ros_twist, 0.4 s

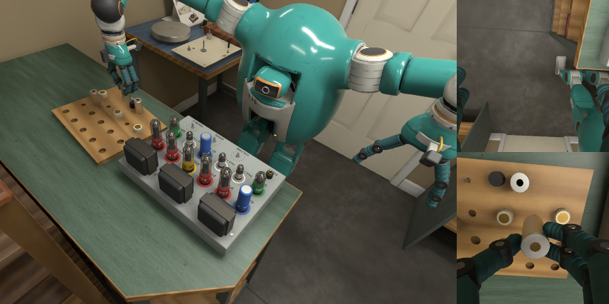R 433 -352 155, 1 1 -100, -2 100 1, 17, tips 0 -17 145, 12 18 147, -12 16 146. L 342 401 273, 0 0 -100, 0 -100 0, 126, tips 0 75 145, 12 -74 147, -12 -74 147. Base. Camera 824 298 650, -59 -35 -73, -61 79 11

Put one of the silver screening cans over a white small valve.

right_twist: {linear: {x: -0.012, y: 0.203, z: 0.070}, angular: {x: 0.00, y: 0.01, z: 0.34}}
right_gripper: {position: 0.002}
right_thumb: {thumb_x: 0.000, thumb_y: 0.000, thumb_z: 0.000}
right_index: {index_x: 0.000, index_y: 0.000, index_z: 0.000}
right_middle: {middle_x: 0.000, middle_y: 0.000, middle_z: 0.000}
left_twist: {linear: {x: 0.000, y: 0.000, z: 0.000}, angular: {x: 0.00, y: 0.00, z: 0.00}}
left_gripper: {position: 0.126}
left_thumb: {thumb_x: 0.000, thumb_y: 0.000, thumb_z: 0.000}
left_index: {index_x: 0.000, index_y: 0.000, index_z: 0.000}
left_middle: {middle_x: 0.000, middle_y: 0.000, middle_z: 0.000}
cmd_vel: {linear: {x: 0.000, y: 0.000}, angular: {z: 0.000}}
